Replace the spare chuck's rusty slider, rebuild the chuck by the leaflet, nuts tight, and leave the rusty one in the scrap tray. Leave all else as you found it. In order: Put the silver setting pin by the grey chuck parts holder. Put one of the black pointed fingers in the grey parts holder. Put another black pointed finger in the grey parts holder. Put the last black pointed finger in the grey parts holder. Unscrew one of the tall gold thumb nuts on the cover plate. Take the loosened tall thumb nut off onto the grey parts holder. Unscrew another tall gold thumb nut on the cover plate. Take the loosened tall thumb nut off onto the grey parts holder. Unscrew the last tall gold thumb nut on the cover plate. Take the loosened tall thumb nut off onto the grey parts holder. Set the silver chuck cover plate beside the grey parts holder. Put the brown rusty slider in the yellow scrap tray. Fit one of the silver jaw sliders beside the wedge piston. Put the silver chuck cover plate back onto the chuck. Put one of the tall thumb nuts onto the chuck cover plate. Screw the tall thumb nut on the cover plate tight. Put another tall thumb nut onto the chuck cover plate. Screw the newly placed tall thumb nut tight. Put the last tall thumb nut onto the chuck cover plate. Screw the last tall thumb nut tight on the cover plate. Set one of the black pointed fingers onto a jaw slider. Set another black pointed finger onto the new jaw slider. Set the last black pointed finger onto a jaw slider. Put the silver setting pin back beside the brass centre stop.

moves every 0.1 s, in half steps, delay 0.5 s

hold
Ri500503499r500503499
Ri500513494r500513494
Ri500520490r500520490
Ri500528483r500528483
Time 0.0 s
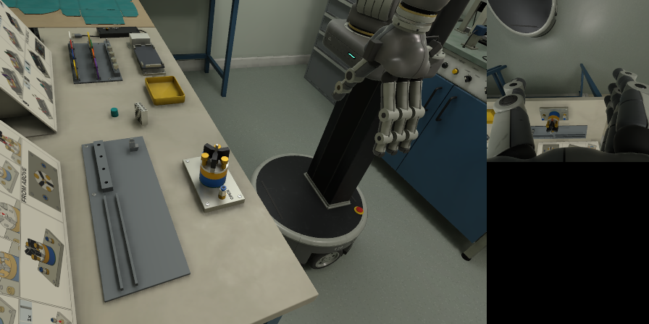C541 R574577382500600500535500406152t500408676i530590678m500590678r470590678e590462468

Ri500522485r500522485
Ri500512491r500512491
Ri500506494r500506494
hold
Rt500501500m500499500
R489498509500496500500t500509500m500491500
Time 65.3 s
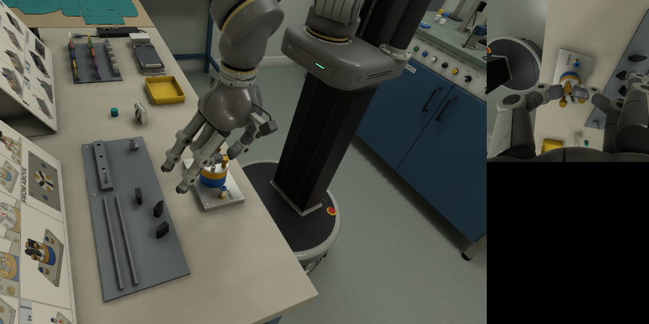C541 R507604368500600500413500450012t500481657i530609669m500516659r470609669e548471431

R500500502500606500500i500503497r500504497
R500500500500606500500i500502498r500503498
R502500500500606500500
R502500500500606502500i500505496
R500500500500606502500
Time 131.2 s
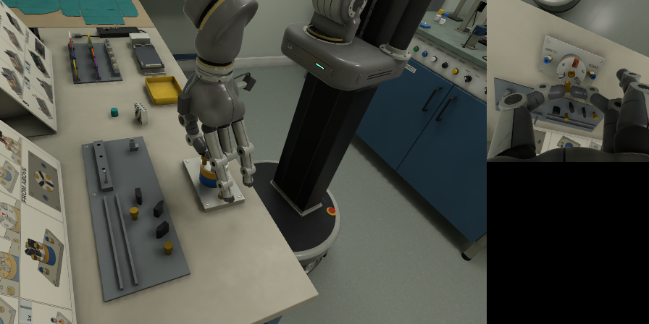C541 R497604368500600500574500433007t500483658i530596676m500514660r470608670e525476443

R502504500502400500500e463524519
R500504500500430498500
R500504500500474498500e481512509
hold
hold
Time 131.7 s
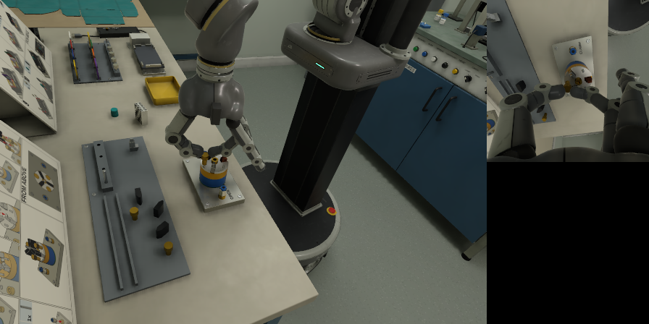C541 R497603369499600500596501526007t500483658i530595676m500514660r470608670e517479448

R502504500500510500500i500499500
R502504500500524500500t500502499m500497499
R502504500500558500500t500499500i500501500m500501500
R502504498502590500500t500498500i500501500m500502500
R502502498502602500500t500497500m500503500
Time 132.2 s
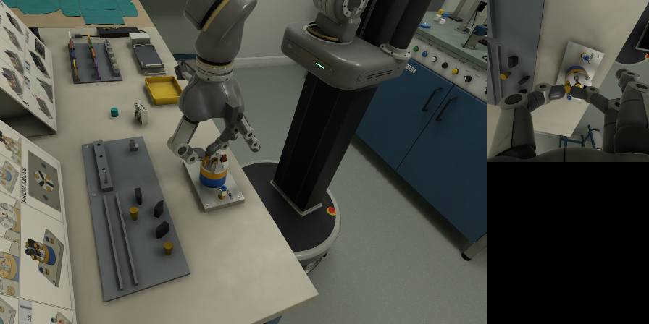C541 R497603369500600500578500563007t500483658i530595676m500514660r470608670e511483452

R502502500500604500500m500502500
R500500502500604500500
R500500500500602500500
R500500498500602500500
R498500500500604500500i500505497r500503498
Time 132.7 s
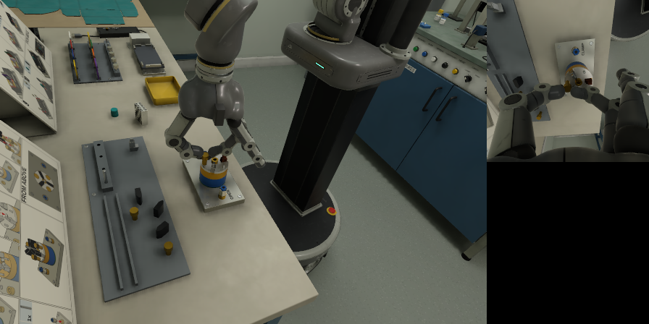C541 R497604368500600500599500517009t500482658i530596676m500515660r470608670e514481450

R498500500500606500500
R500500500500606500500i500506497r500503498
R500498500500606500500i500514492r500507494
R500498500500606500500i500514491
R500500500500606500500i500513491r500509493e521496488
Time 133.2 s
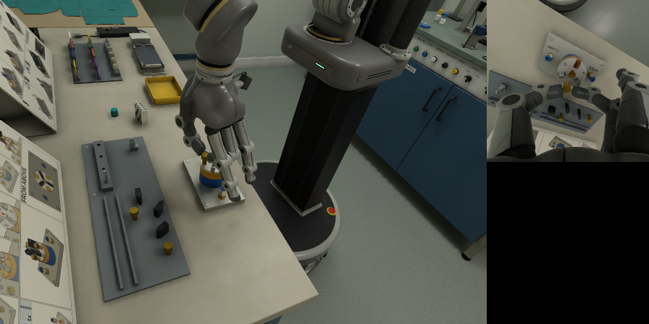C541 R497604368500600500567500426013t500480658i530596676m500516660r470608670e521477445

R500500502500606500500i500511492r500510492
R498500502500606500500i500510493r500508494
R498500500500608500500i500508494r500505496
R500500500500606500500r500505496
R500500502500606500500i500502498r500504496
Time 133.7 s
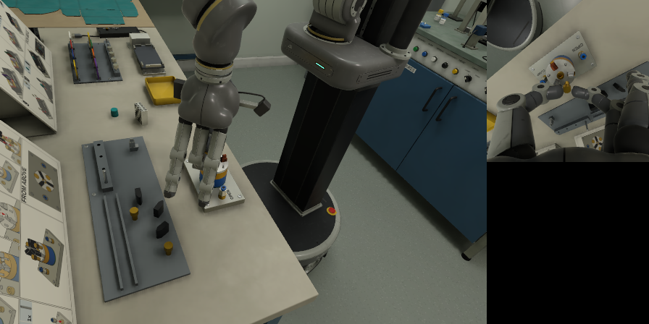C541 R497604368500600500469500405013t500480658i530611667m500516660r470612667e528475440

R500500502500606500500r500503497
R500500500500606502500
R500500500500606502500i500503497
R502498502500606500500
R500498502500606500500
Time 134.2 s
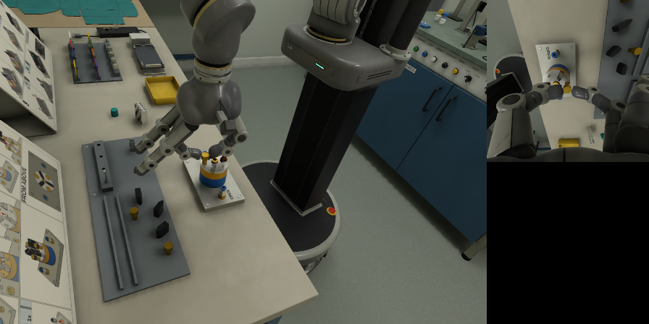C541 R497604368500600500402500479013t500480658i530624658m500516660r470622659e535474436

R500500500500606500500
R502502500500606500500
R502500500500606500500e525504482
R500500500500606500500
R500500500502604500500
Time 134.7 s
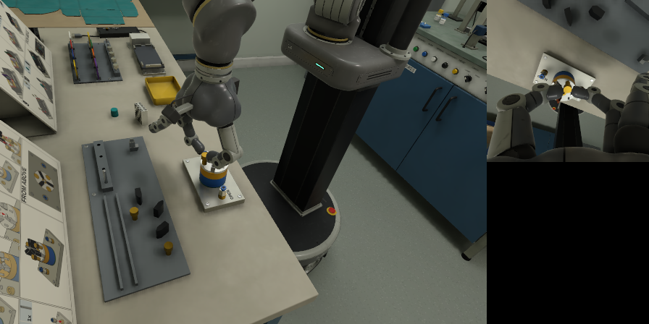C541 R497604369500600500432500574013t500480658i530622660m500516660r470624657e543473431

R502500500502572500500
R500500500500528502500
R498500502
hold
Rt500502500i500503497m500499500
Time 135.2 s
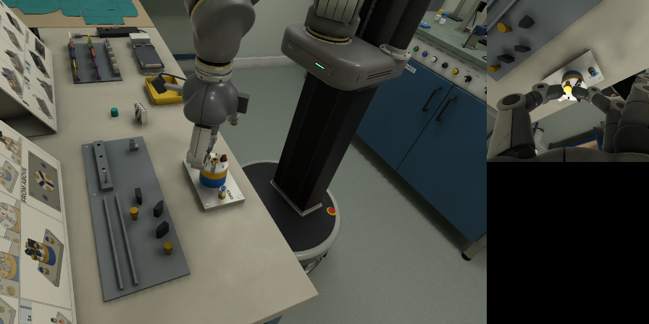C541 R497604369500600500529500596013t500480658i530622659m500516660r470624657e551474425

R500500500500494500500t500505500m500496500
R500500500500484500500t500505500
R500500502500454500500t500505500m500496500
R498500502500416500500t500500499i500503497m500498499r500499501
R498500502500396500500t500502498i500500499m500496497r500495504
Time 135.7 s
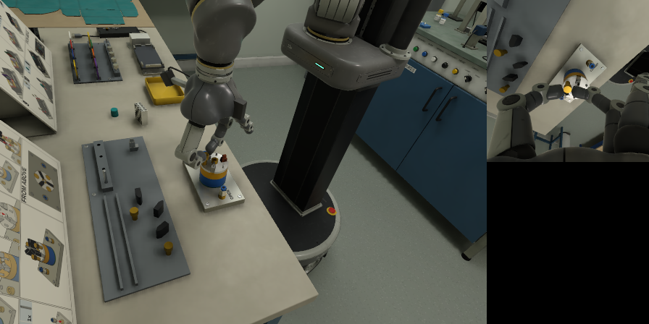C541 R497604368500600500550500587013t500480658i530622659m500516660r470624657e554475423

R498502500500394500500i500498502r500493506
R498502500500394500500t500504498i500497502m500495498r500492506
R500500500500394498500i500498501r500492506
R500500500500394498500i500499501r500492506
R498502498500394500500
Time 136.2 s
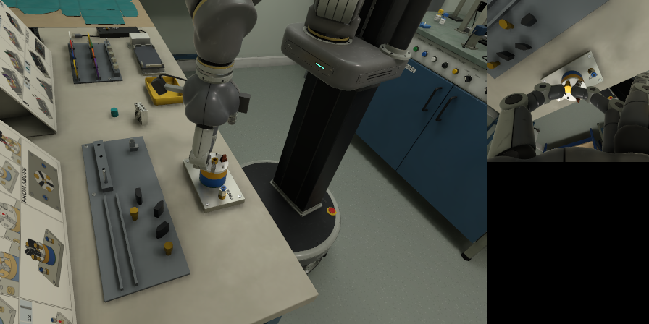C541 R497604369500600500505500600009t500483658i530621660m500515660r470624658e551474425

R498502498500394500500i500503498r500495503e465500521
R500502498500392500500
R500502498500394500500
R500502498500394500500
R500502498500394498500
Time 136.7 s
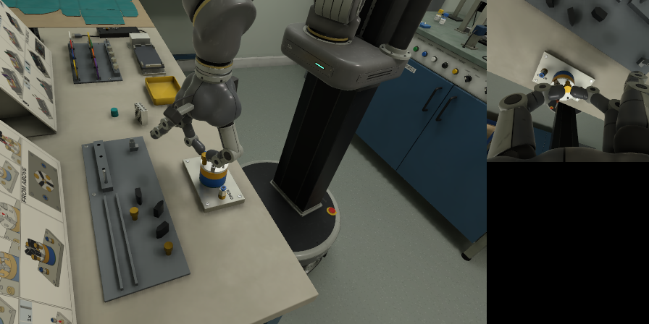C541 R497604369500600500416500555008t500483658i530613667m500514660r470612667e543473431

R500502498500394498500
R502502498500394500500
R502502498500392500500
R502504498500392500500
R502504500500394500500
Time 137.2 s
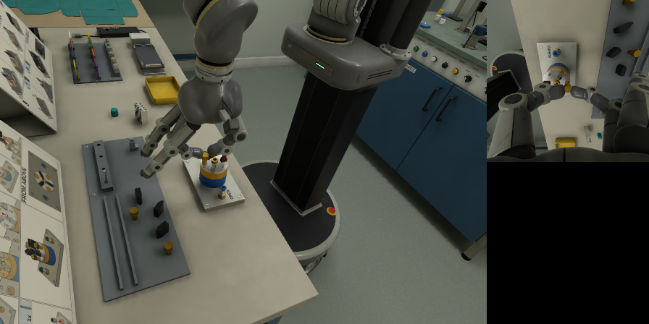C541 R497604368500600500411500455008t500483658i530615665m500514660r470608669e535473436

R502504500500394500500
R502504500502394500500
R502504500502396500500
R502504500500398498500
R502504500500398498500
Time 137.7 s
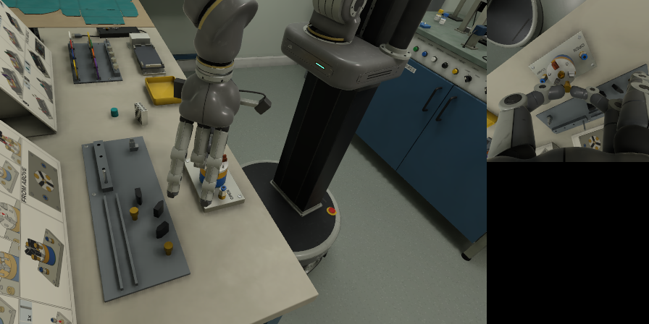C541 R497603368499600500494500400008t500483658i530615665m500514660r470608669e528475441

R502504500502398500500
R502504500500400500500e469518516
R500504500500400500500
R500504500500398500500
R502504500502398500500e465524517
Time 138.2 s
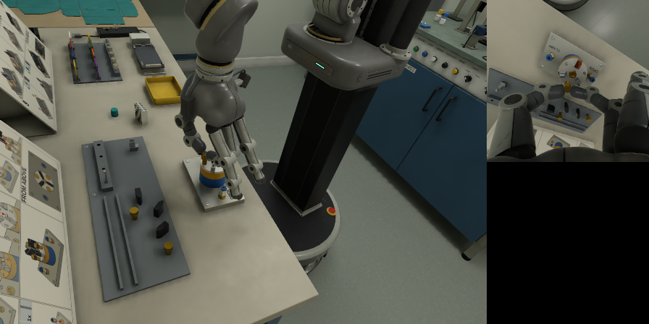C541 R497603368500600499582500443008t500483658i530615665m500514660r470608669e521477446

R502504500502416500500e454534523
R500504500500456498500
hold
hold
R502504500500510500500t500502499r500499501
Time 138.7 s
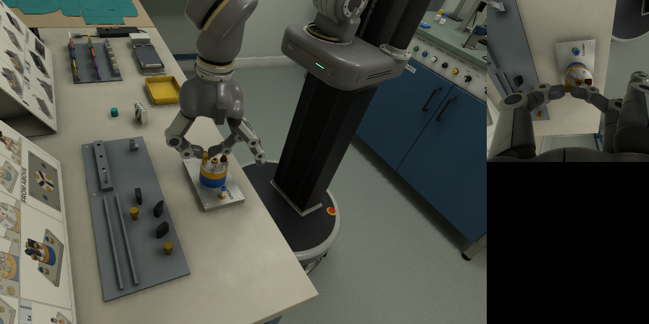C541 R497603368499600500593501538008t500483658i530615665m500514660r470608669e514481450

R502504500500524500500t500501499m500498499r500500501
R502506500502558500500t500499500m500501500r500500499e536476475
R502504500502590500500t500498500m500502500r500500499e554466464
R502504498500602500500r500500499
R500502500500604500500r500501500
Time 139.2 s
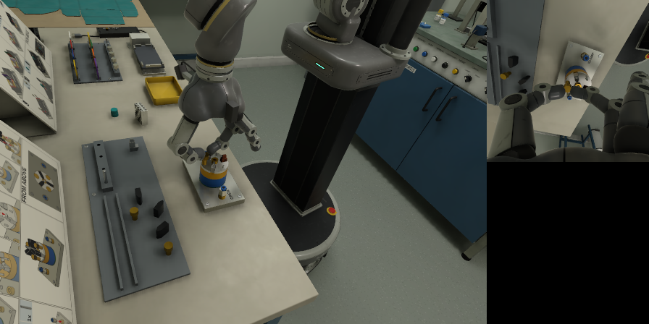C541 R497603369500600500578500563008t500483658i530615665m500514660r470608669e507485454

R498500502500604500500
R500500500500602500500t500499500m500501500
R500500500500602500500r500501500
R500500498500604500500
R500500500500606500500i500501499r500501499
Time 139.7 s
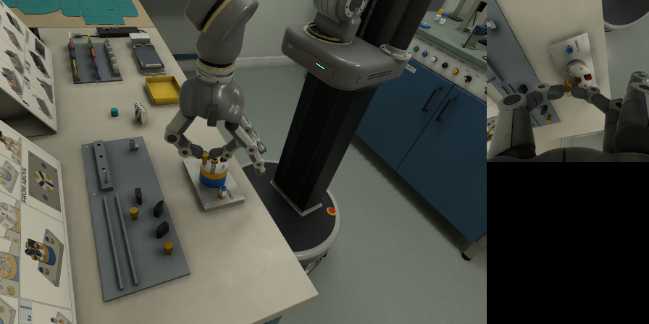C541 R497604368500600500600500497011t500481657i530615665m500516659r470608668e515480449

R500498500500608500500i500502498r500502498
R500500500500606500500
R500500500500606500500i500504497r500506496
R500500500500606500500i500505496r500508495
R500500500500606500500
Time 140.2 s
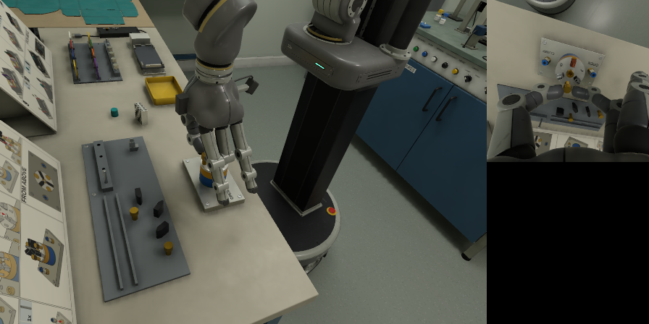C541 R497604368500600500550500413013t500481657i530615665m500517660r470610668e523477444

R498500500500606500500i500502498r500504496
R498500502500606500500i500503497r500503497
R500500502500606500500i500504496
R500500502500606500500i500505496r500502498
R500500500500606500500r500502498
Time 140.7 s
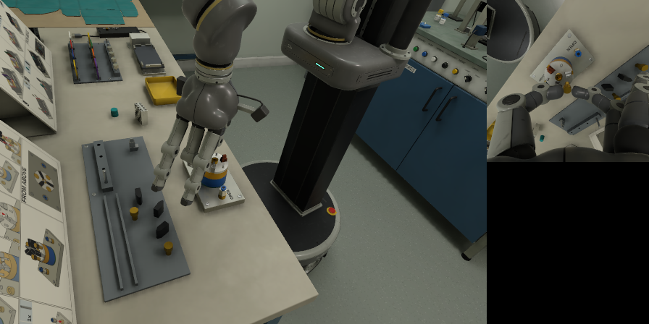C541 R497604368500600500450500413013t500481657i530620661m500517660r470618663e530475439

R500498500500606502500
R500498502500606502500i500504496r500505496
R502500502500606500500i500503497
R500500500500606500500i500503497
R500500500500606500500i500505496r500505496
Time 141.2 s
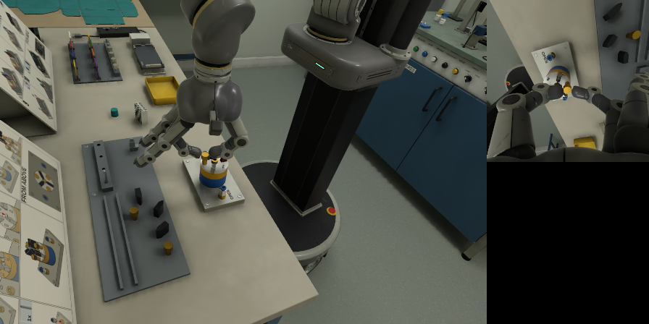C541 R497604368501600500400501499013t500481657i530619662m500517660r470616664e538474434

R502500500500606500500r500505496
R502500500500606500500i500503497r500505496
R500500500500606500500r500504496e527506482
R500502500502606500500
R500500500502574500500
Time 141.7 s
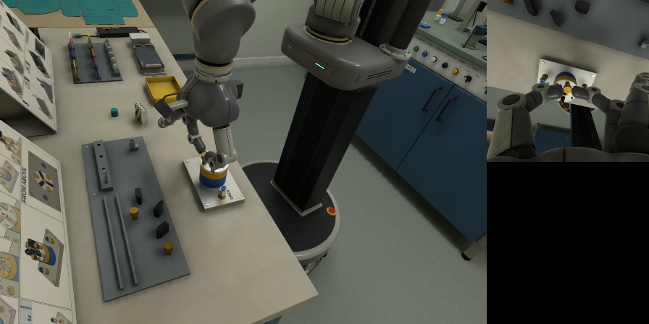C541 R497604368500600500449500586013t500481657i530621660m500517660r470619662e546474429

R502500500500528502500r500501499
R500500502
hold
Rt500502500m500499500
R500500500500492500500t500505500m500496500
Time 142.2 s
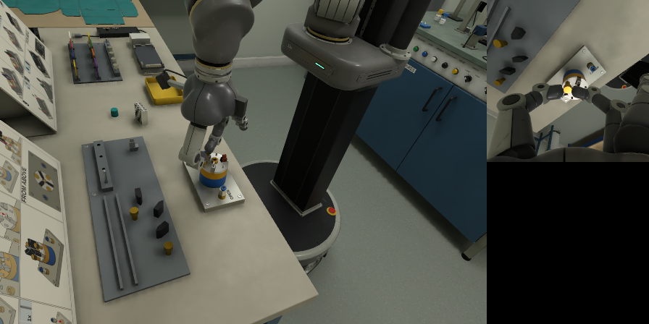C541 R497604368501600500545500589013t500481657i530625657m500517660r470624657e554476423

R500500500500484500500
R500500500500454500500t500504500m500499500
R500500502500416500500t500500499i500499501m500498498r500499501
R498500502500396500500t500501498i500494505m500495497r500494505
R498502502500394500500i500493506r500493506
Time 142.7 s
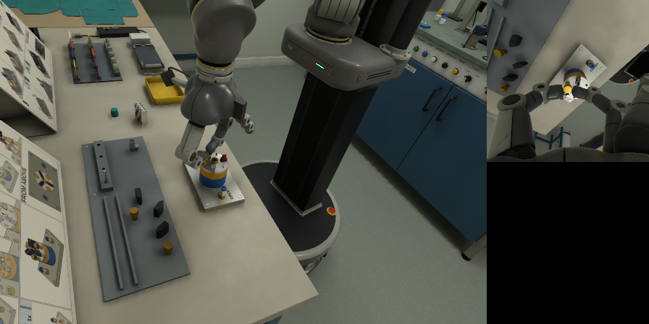C541 R497604368500600500550500587012t500481657i530625657m500516660r470625657e556476422

R500502500500394500500t500503499i500492506m500496499r500492506
R500500500500394500500i500492506r500492506
R500500498500394498500i500492506r500492506
R500502498500394498500i500493505
R498502498500392500500i500495504r500495504
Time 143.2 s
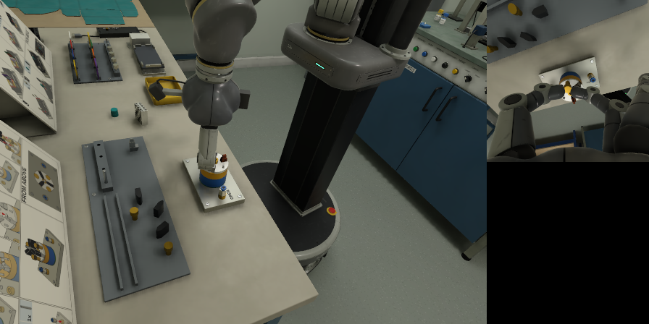C541 R497604369500600500484500599008t500483657i530622659m500514659r470622659e551474426

R500502498500394500500
R500502498500394500500e465502521
R500502498500394500500
R500502498500394500500i500501499
R500502498500394500500
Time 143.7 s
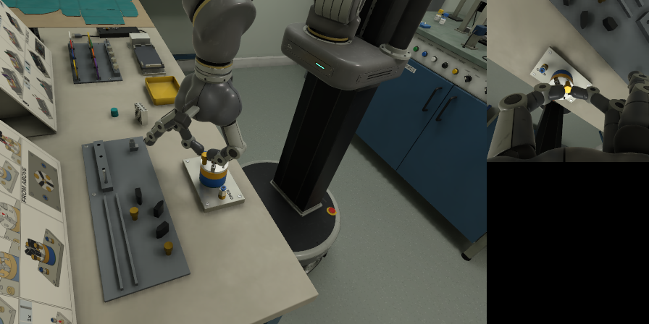C541 R497604368500600500407500536008t500483658i530611668m500515659r470611667e543473431

R500502498500394498500
R500502498500394498500i500499500r500501499
R502502498500394500500
R502502498500392500500
R502504498500392500500t500503498r500499501
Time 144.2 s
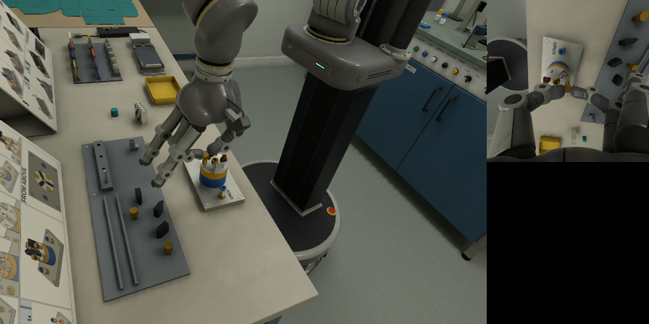C541 R497604368499600500422500438008t500483658i530609669m500514659r470609669e535474436

R502504500500394500500
R502504500500394500500
R502504500502394500500m500497499r500500499
R500502500502396500500
R500504500500398500500
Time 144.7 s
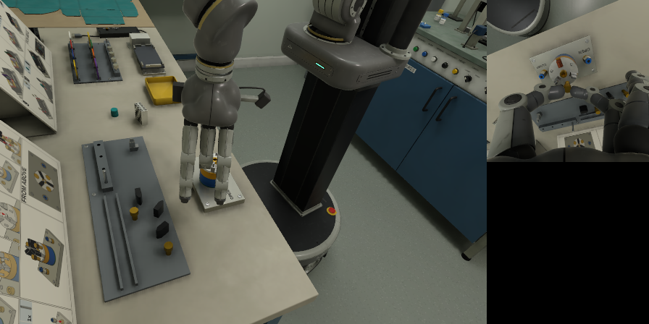C541 R497603368500600500515500401008t500483658i530608669m500514659r470610669e527475441

R500504500500398500500r500499500
R502504500500398500500
R500504500500400498500
R500504502502400498500e463524519
R500494500502418500500e462524523
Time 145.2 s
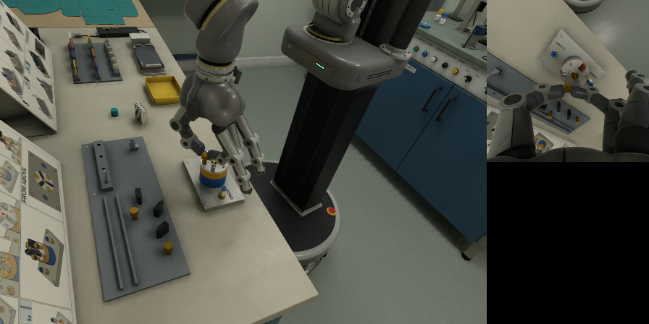C541 R497603368500600500592500462008t500483657i530608669m500514659r470608669e520478446

R500476500500462500500
R495464490500500500500t500503499i500499501m500496499
R484464471500526500500t500504498i500497502m500495498r500498502
R466478450500548500500i500494503m500494497r500496503
R453502431500566500500t500505498i500493504m500493497r500494503
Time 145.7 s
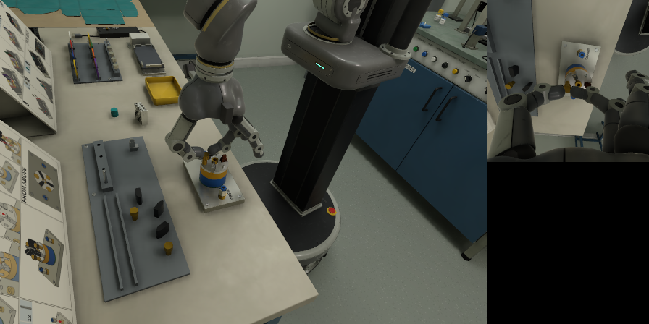C541 R497603368500600500584500555008t500483657i530608669m500514659r470607669e512482451

R446522422500574500500i500492504r500492504
R446534418500576500500i500493504r500493504
R446542422500576500500t500505497i500494503m500492496r500494503
R446548424500572502500
R453552431498564504500
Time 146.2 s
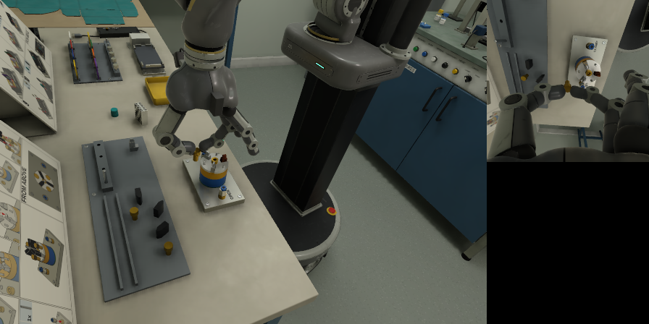C541 R492596360500600500592500540007t500483657i530604671m500514660r470605671e511483449

R464554442498552502500
R473546462498536502500
R487534483498518502500
R496520496
R500508500
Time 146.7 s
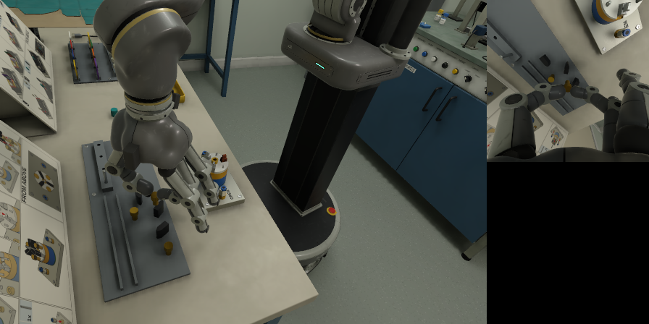C541 R477607339501600501595499470007t500484658i530596676m500514660r470595676e510503427

hold
hold
hold
hold
hold
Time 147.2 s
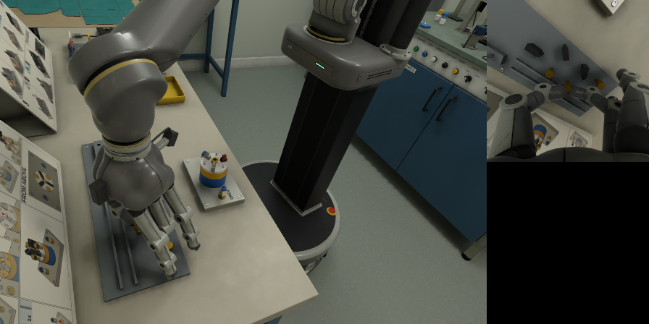C541 R472616332500600500586500449007t500484658i530596676m500514660r470595676e511518418

R500506502496500500500
R500510502494500500500
R500508502496500500500
hold
R500502500
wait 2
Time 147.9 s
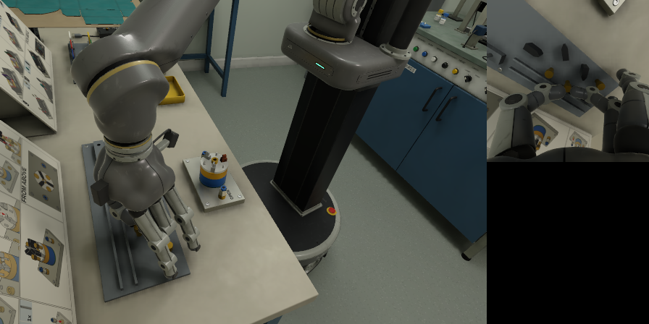C541 R472617332500600499586499450007t500484658i530596676m500514660r470595676e510517419

hold
hold
Rt500503499m500496498
Rt500500499m500499500
Rt500498500m500502500
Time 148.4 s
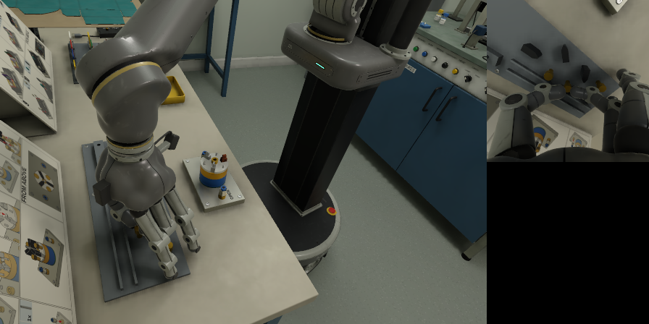C541 R472618332500600497586499450007t500484658i530596676m500514660r470595676e510517420

Rt500497500m500503500
Rt500496500m500504500
Rt500497500
Ri500514492r500514493
Ri500517491r500517491
Ri500517490r500517490
Ri500515490r500516489
R500486500i500512490r500513490
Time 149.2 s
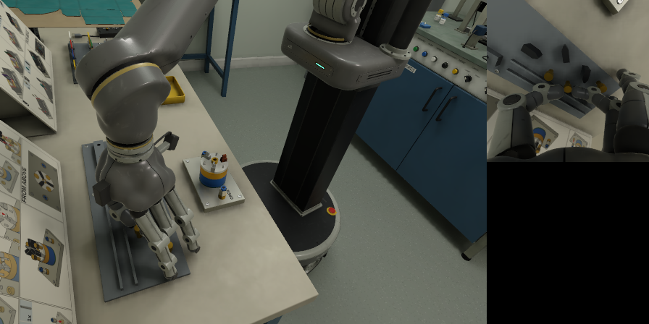C541 R472618332500600497586499450013t500481658i530596676m500517660r470595676e509517420

R500464500502500500500i500509492r500510492
R502450500504500500500i500505495
R502452500504500500500
R500466500504500500500i500502499
hold
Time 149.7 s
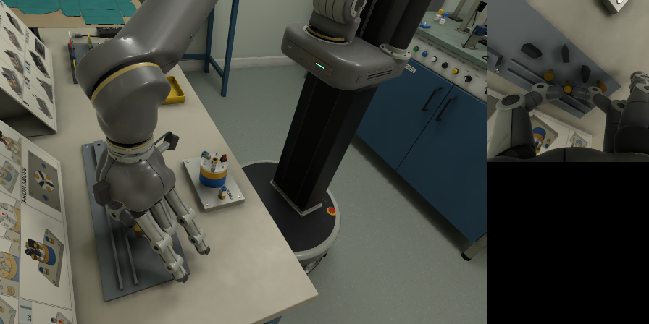C541 R472618332500600497586499450015t500480658i530617663m500518660r470617663e509517420

hold
R500500500
hold
Rt500497504m500503503
Rt500483514m500518513
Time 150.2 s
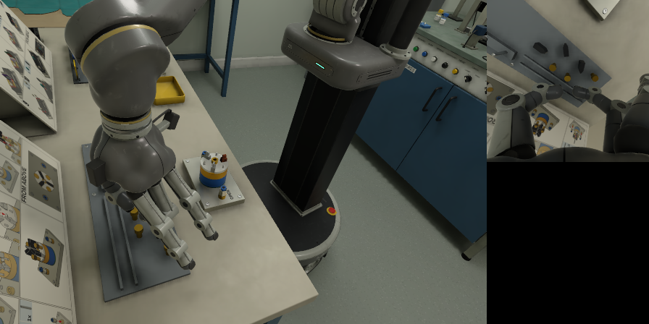C541 R472607332500600500586500450015t500480658i530625656m500518660r470624657e512513419

Rt500460521m500544520
Rt500442517m500559516
Rt500446507m500553505
Rt500462498m500533498
Rt500480495m500514497
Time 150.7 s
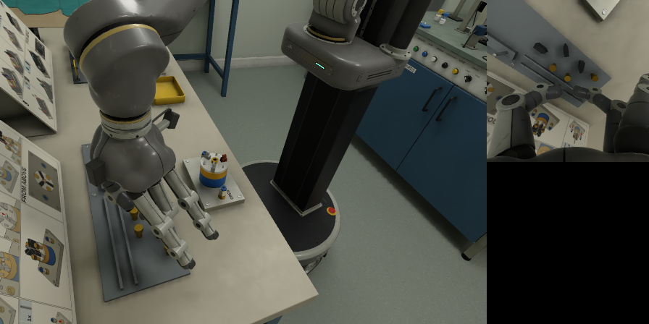C541 R472607332500600500586500450018t500478660i530625657m500520662r470624657e512513419

hold
Rm500501499
R507498508500498500500t500506499m500492499
R516496521500494500500t500511500m500488500
R525492534500490500500t500511499m500489499
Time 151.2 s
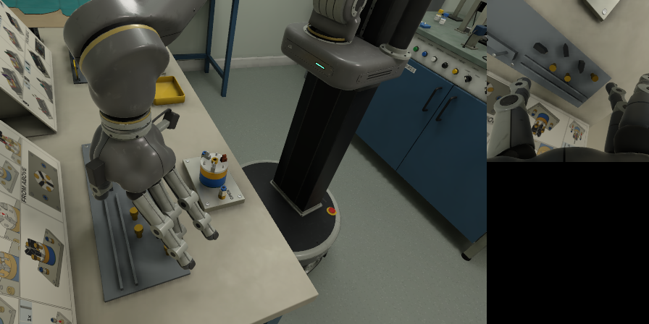C541 R472607332500600500586500450152t500413678i530625657m500588679r470624657e512513419

R531488544500486500500t500509499m500489499
R538490547500484500500t500507499m500489499
R538492549500484500500t500506500m500488500
R538492551500486498500t500506500m500487500
R538492551500486498500t500507500m500487501
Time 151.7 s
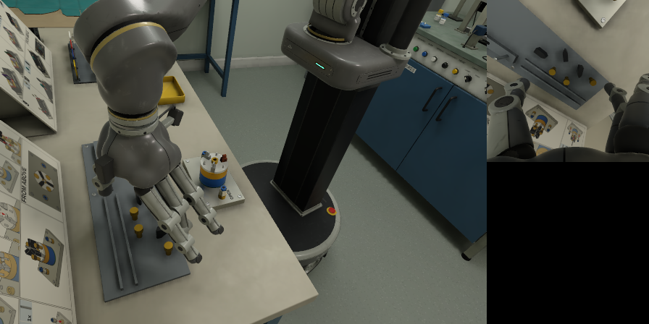C541 R474607335500600500588500452140t500417677i530625657m500580679r470624657e512510421

R538492549502484500500t500508500m500487500
R538492547502484500500t500509500m500488500
R538492547502486498500t500509500m500488500
R536492550502486498500t500509500m500495500
R536494552500484498500t500510500m500495500e507470540
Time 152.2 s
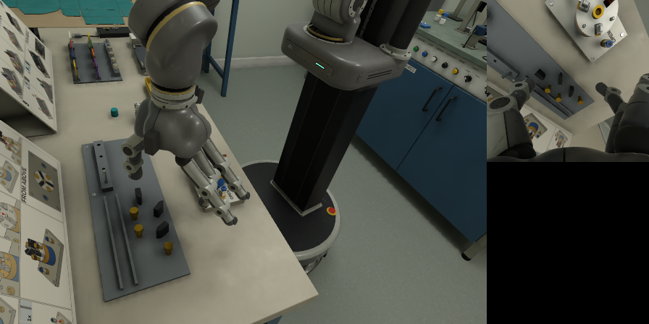C541 R485604348500600499594500466112t500427676i530625657m500562678r470624657e512494433

R538494549500484498500t500510500e507472540
R531498544502488500500t500510500
R524502530502490500500t500509500
R515512517t500500499m500496500
R507522508500498498500t500502499i500498502m500492499r500496503
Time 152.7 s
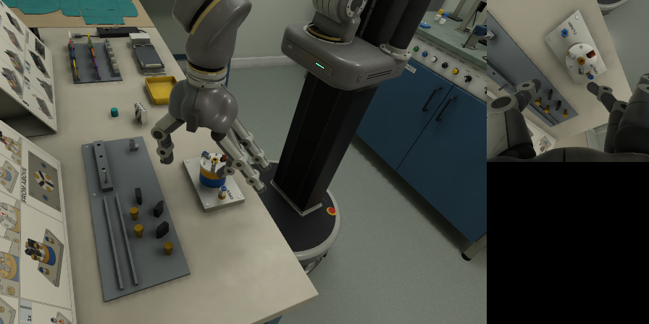C541 R495602362499600500598500480085t500438676i530625657m500547678r470624657e516483443

R500528502t500500499i500500499m500499500r500501499
R500524500t500505500i500499500m500497500r500499500
R500516500i500502498m500504500r500503498
Ri500503497m500503500
Ri500503497
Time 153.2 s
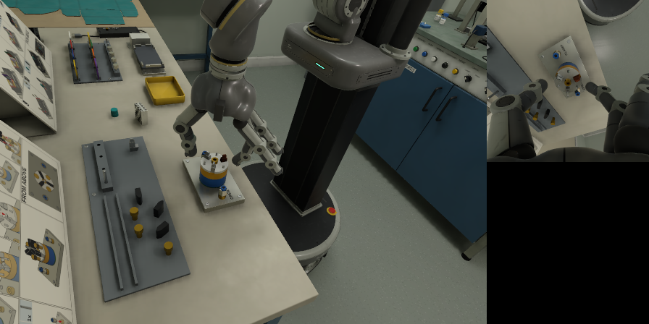C541 R502603371500600500599500490072t500448676i530625657m500544678r470624657e518477450

Ri500505496
Ri500503497
hold
R500500500i500505496
Ri500505496
